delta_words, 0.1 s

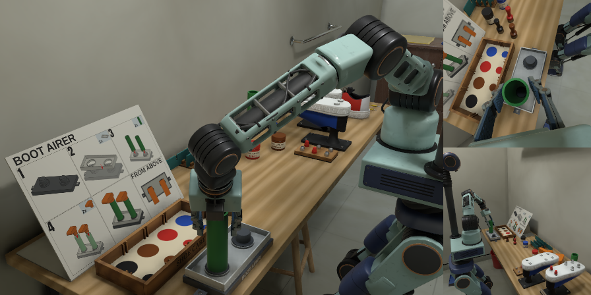R -9 537 794, 1 87 50, 100 1 -2, 59. Base. Camera 663, 0 41 91, 100 0 0

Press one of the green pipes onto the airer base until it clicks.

R right 1 up 5 near 4 tipaway 0 open 9
